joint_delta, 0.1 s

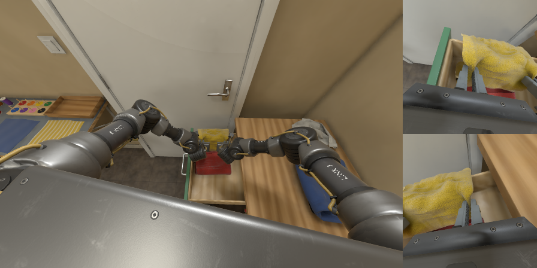R joints 63 4 -125 74 -21 -60 138, 582 -50 779, 74 0 -68, 8 -99 8, 7. L joints 64 9 -127 83 -24 -66 -25, 555 106 780, 73 5 -68, 12 -99 5, 11. Torso joints 849. Base. Head 12 56. Camera 120 15 1533, 55 12 -83, 21 -98 0

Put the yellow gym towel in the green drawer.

R491506494522508476502497 L488496491509508477505495 E500499
